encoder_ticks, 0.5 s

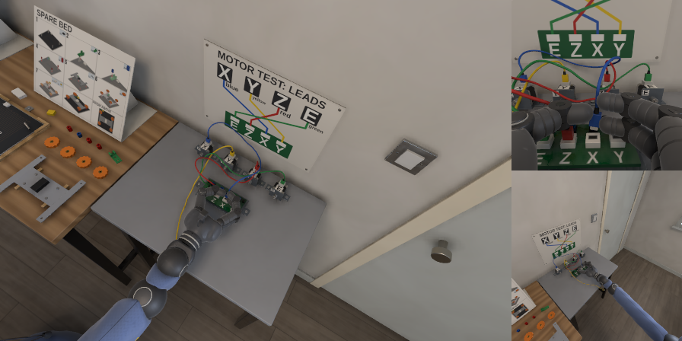R joints -1 1 12 96 -8 -11 96, 870 -370 68, 99 -8 -11, -8 -99 -7, 5, tips 0 -16 158, 15 9 159, -15 14 160. Torso joints 894. Base. Camera 493 -522 838, 54 12 -83, 43 -89 15
2036,2059,2187,3144,1957,1921,3136,5,0,-16,158,15,9,159,-15,14,160,894,0,0,2048

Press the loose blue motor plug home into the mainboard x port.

2039,2059,2187,3139,1957,1923,3135,0,0,-13,156,15,8,158,-15,10,158,894,0,0,2048
